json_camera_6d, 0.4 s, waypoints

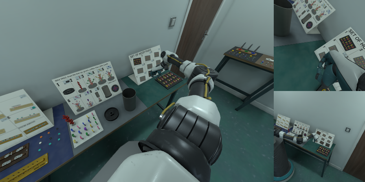R 163 -122 837, 4 69 72, -93 -23 27, 0, tips 17 38 107, 19 53 108, 7 44 67, -10 42 60, -21 41 54. Base. Head -48 47. Camera 664, 0 -68 -74
{"arm": {"position": [0.163, -0.122, 0.837], "rotation": [-0.358, 0.680, -0.640, -0.933, -0.234, 0.273], "gripper": 0.000, "thumb": [0.017, 0.038, 0.107], "index": [0.019, 0.053, 0.108], "middle": [0.007, 0.044, 0.067], "ring": [-0.010, 0.042, 0.060], "little": [-0.021, 0.041, 0.054]}, "base": [0.000, 0.000, 0.000], "head": [-0.846, 0.819]}

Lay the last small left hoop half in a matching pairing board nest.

{"arm": {"position": [0.158, -0.152, 0.867], "rotation": [-0.735, 0.498, -0.460, -0.676, -0.485, 0.556], "gripper": 0.000, "thumb": [0.018, 0.041, 0.105], "index": [0.020, 0.049, 0.106], "middle": [0.007, 0.044, 0.067], "ring": [-0.011, 0.042, 0.060], "little": [-0.021, 0.040, 0.054]}, "base": [0.000, 0.000, 0.000], "head": [-0.845, 0.819]}
